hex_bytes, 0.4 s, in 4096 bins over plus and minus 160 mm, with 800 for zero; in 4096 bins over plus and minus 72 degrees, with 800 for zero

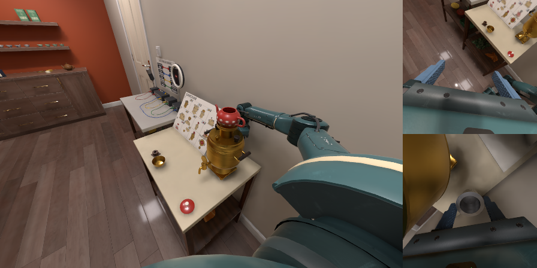R 214 495 606, 2 100 0, -12 0 99, 63. L -492 256 21, 11 70 71, 99 0 -16, 110. Base. Camera 603, 0 58 81, 100 0 0

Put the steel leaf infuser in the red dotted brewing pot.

80C7E65A5800800800735800800800800800800000800800800
